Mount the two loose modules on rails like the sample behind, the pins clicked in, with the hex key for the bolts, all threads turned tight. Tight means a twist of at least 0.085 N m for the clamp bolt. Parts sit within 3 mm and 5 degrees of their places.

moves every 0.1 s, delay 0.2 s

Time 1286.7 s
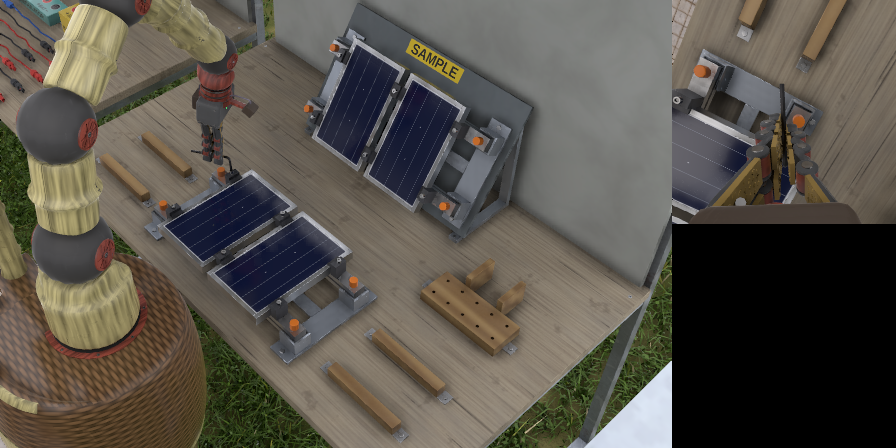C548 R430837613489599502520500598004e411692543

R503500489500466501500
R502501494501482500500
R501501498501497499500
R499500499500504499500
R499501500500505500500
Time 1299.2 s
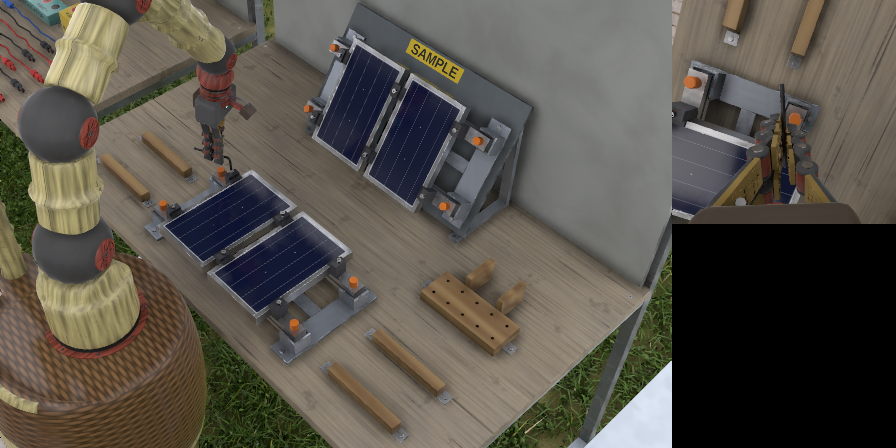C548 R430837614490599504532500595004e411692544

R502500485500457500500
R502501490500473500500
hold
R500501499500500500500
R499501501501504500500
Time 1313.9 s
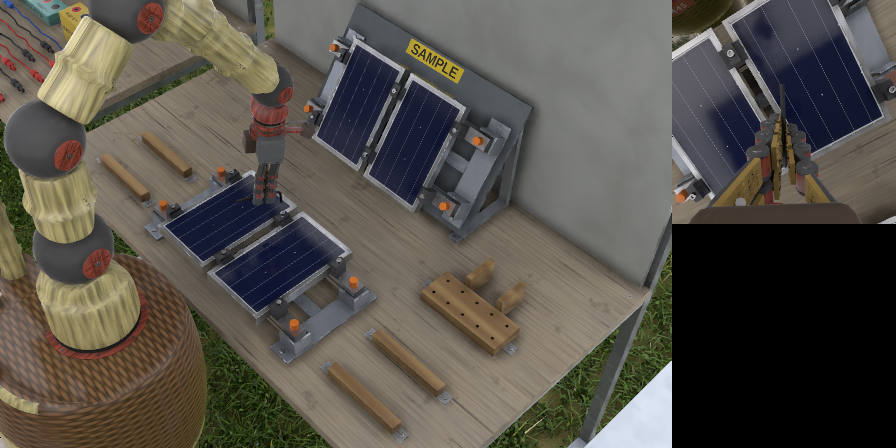C548 R460830574489599496465500594004e421684523

R500506498
hold
R500498498
R500498498501499500500
hold
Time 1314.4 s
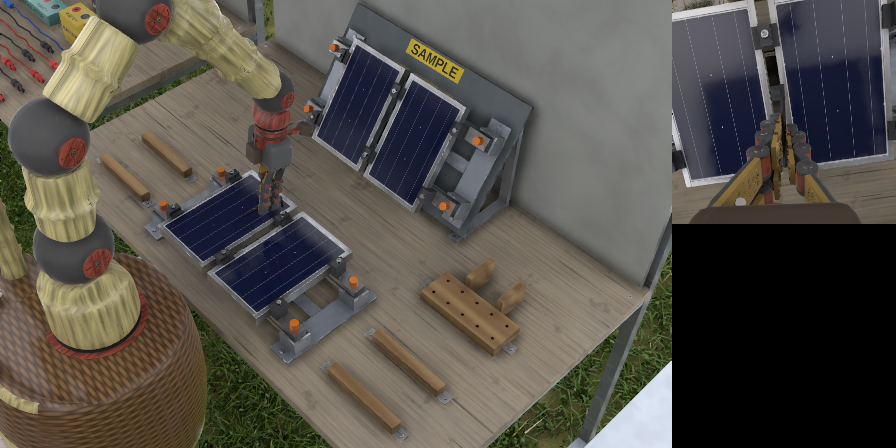C548 R461834573491599493441500581004e423686525

R500498499500500500500
R500500499
R500504498
R500507497
R500507498
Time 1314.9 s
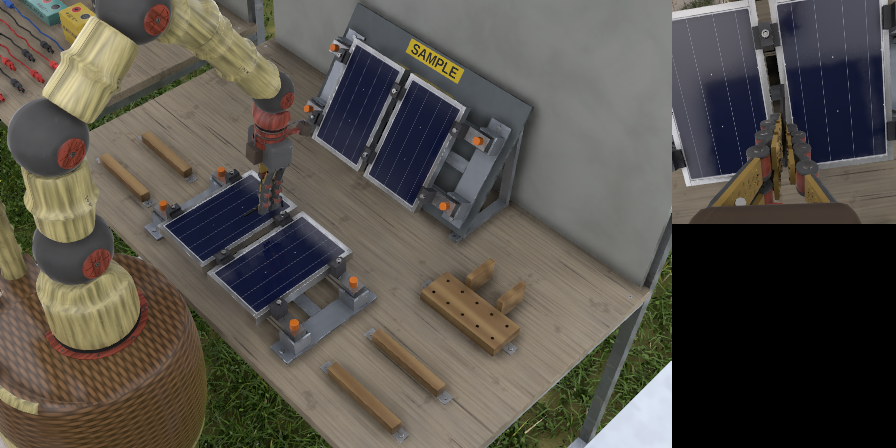C548 R462834573491599493440500580004e423686525

R500505499
R500503499
R500502498
hold
hold
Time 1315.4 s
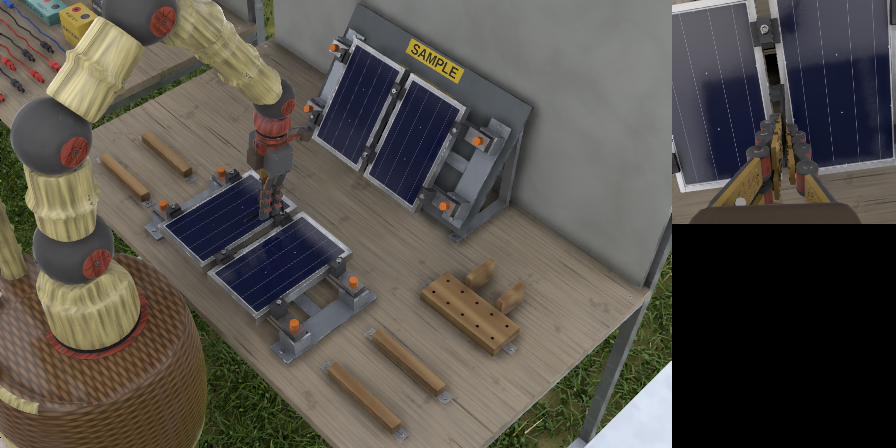C548 R462838573491599493440500580004e424688527

R499498498
R499496498500501500500
R499496500500508500500
R497497502500515500500
R497498504500518500500
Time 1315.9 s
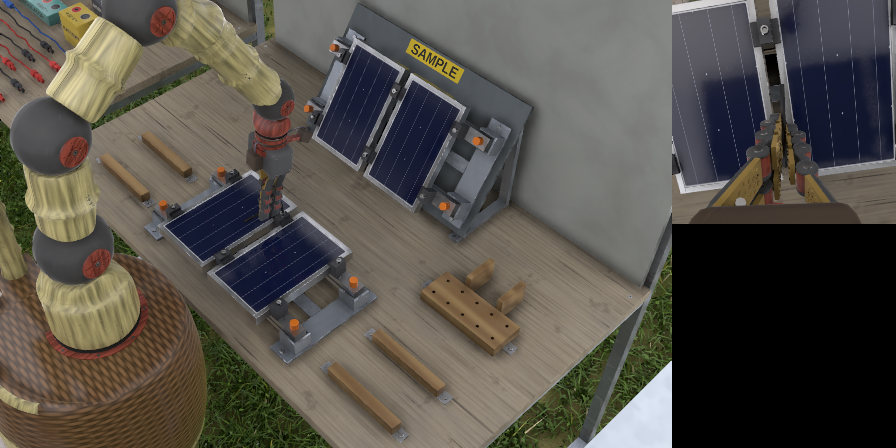C548 R462838572491599493440500580004e424688527

R498499504500517500500
R499500503500512500500
R499501501500507500500
R499501500501504500500
R499501499501503500500
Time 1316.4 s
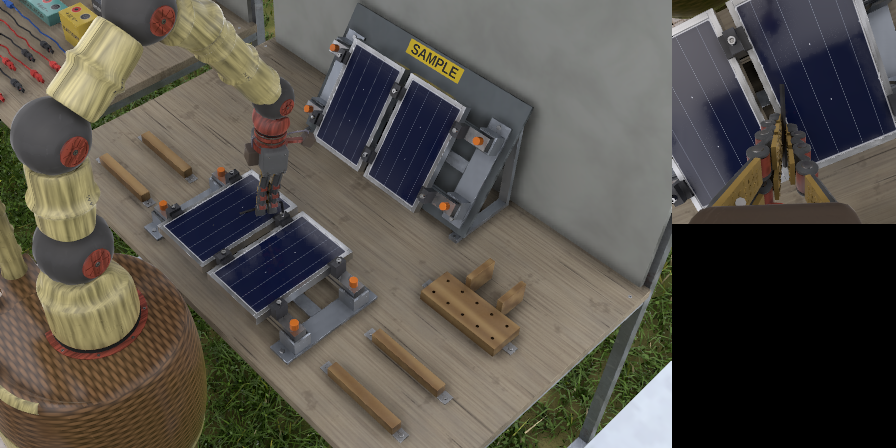C548 R461837574490599496464500593004e424688527

R500500499500502500500
hold
hold
hold
R500498503500514502500
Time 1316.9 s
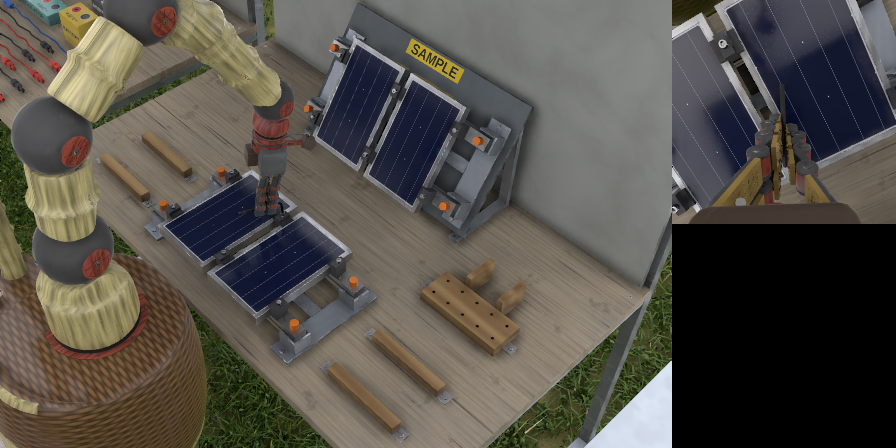C548 R460839575489599496470500595004e425689528

R500497508500530504500
R501497513500543502500
R503498515500552500500
R507498515500556499500
R510498513500556499500
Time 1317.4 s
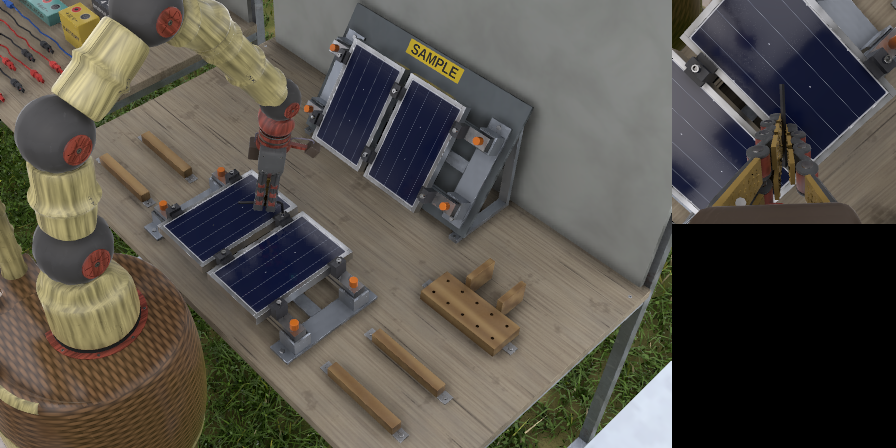C548 R460838579485599501509500600004e426689528

R513498510500556499500
R515498507501556499500
R517498504500555499500
R517498500500552499500
R516498497499550499500
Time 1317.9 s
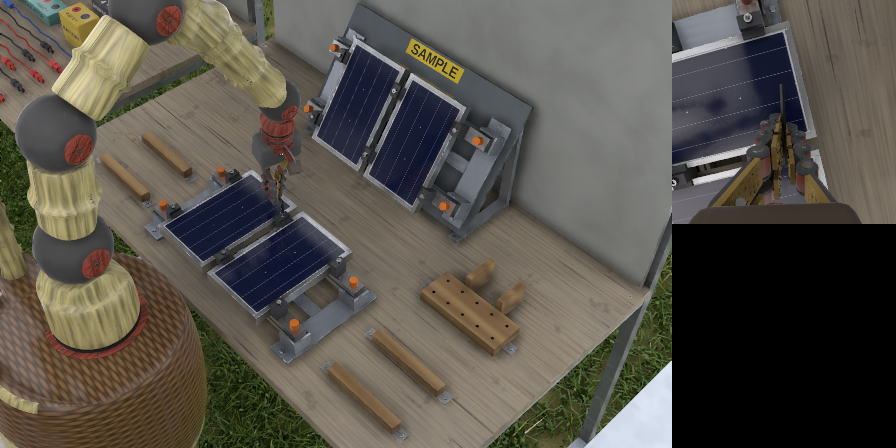C548 R466838586493599514591501541004e426688528

R515498494499548499500
R513499492499546499500
R511498490500545499500
R510498488500545499500
R508499486499546500500
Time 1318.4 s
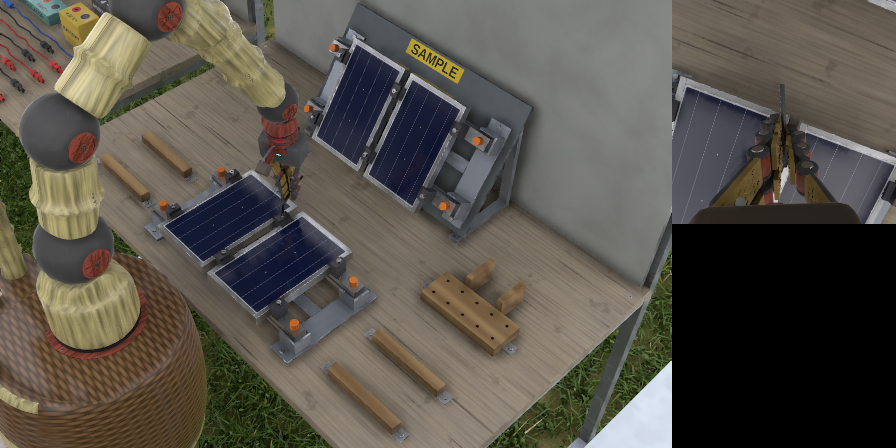C548 R474838585507599513587500451004e427687528

R506499485499547500500
R504499484499548500500
R501499483499550500500
R498499482499552500500
R494498482499554500500
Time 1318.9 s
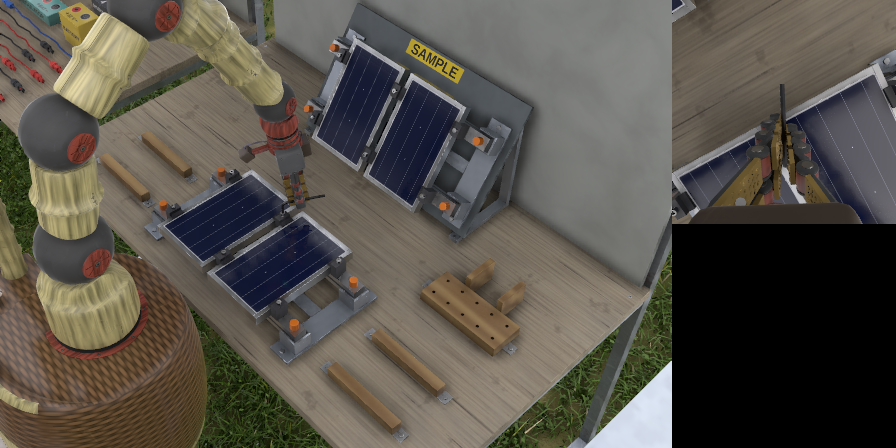C548 R478838580514599505528500404004e426687528

R491498483499556500500
R488498485499557500500
R486498488499556500500
R484499491499556500500
R483499494499556500500
